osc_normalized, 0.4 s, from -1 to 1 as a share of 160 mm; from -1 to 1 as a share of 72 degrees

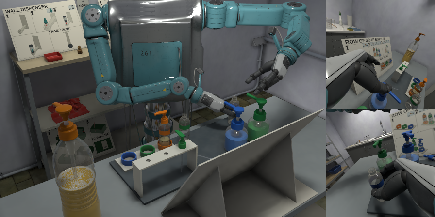R 313 277 70, -29 80 -53, 94 34 0, 31, tips 15 23 124, 23 70 125, 6 70 125. L 473 288 247, 0 -82 -57, -100 0 0, 44, tips 15 -13 125, 15 -101 125, 6 -43 74. Base. Camera 1445 -40 707, -88 4 -48, 6 100 -2

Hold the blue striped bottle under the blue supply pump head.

[0.071, -0.062, 0.129, 0.000, 0.000, -0.093, 0.66, 0.000, 0.000, 0.000, 0.000, 0.000, 0.000, 0.000, 0.000, 0.000, 0.026, -0.110, -0.072, 0.000, 0.000, 0.000, 0.10, 0.000, -0.006, 0.000, 0.000, 0.000, 0.000, 0.000, 0.000, 0.000, 0.000, 0.000, 0.000]
